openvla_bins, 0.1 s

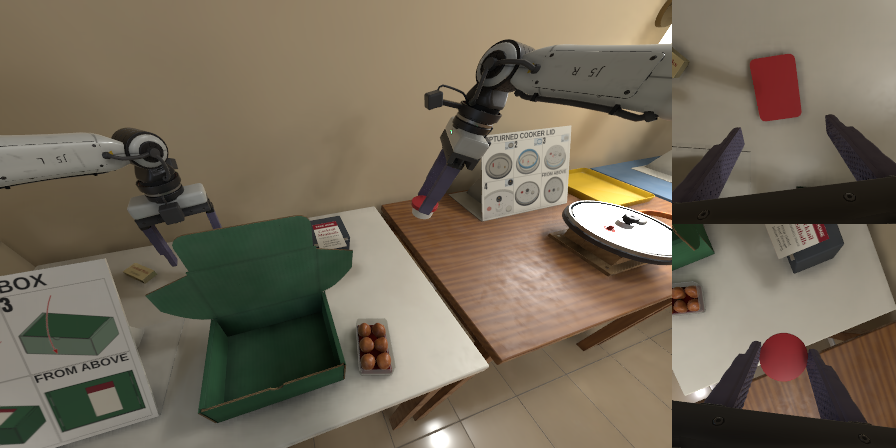R 206 -55 517, -21 71 67, 25 -62 74, 57. L -338 68 553, 0 77 64, 88 -30 36, 102. Base. Head 3 40. Camera 529, 0 -76 -64

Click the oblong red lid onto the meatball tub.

128 128 128 128 128 128 94 122 133 140 128 128 128 202 128 128 128 128 128
